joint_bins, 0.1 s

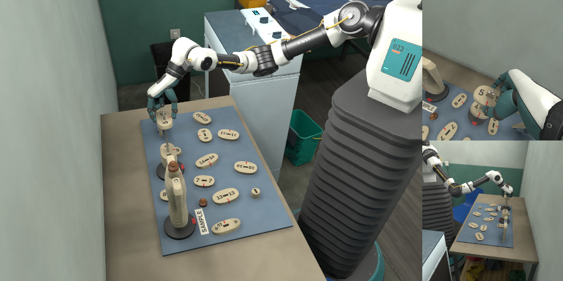R joints 27 47 87 44 -74 34, 549 -502 269, 16 30 -94, 87 -49 -1, 30, tips 15 16 124, 16 77 125, 6 45 63, -10 42 56, -22 42 51. Torso joints 457. Base. Camera 1060 233 979, -52 -52 -68, -71 70 0

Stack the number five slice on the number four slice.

123 124 123 125 137 125 40 128 128 128 128 128 128 128 128 128 128 128 128 128 128 128 128 128 128 128
